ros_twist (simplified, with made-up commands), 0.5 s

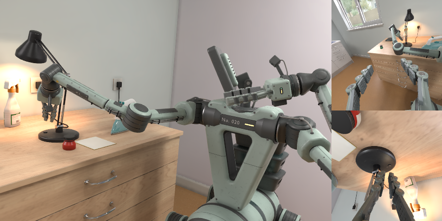R 503 -651 903, -30 -54 -79, 72 -67 18, 11. L 368 65 1081, 46 -84 -29, -87 -49 3, 82. Camera 1156 416 1197, -79 -58 -19, -60 80 8

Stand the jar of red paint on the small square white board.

right_twist: {linear: {x: -0.001, y: 0.100, z: 0.017}, angular: {x: 0.10, y: -0.69, z: -0.92}}
right_gripper: {position: 0.065}
left_twist: {linear: {x: 0.050, y: -0.096, z: -0.050}, angular: {x: 0.01, y: -0.01, z: -0.11}}
left_gripper: {position: 0.082}
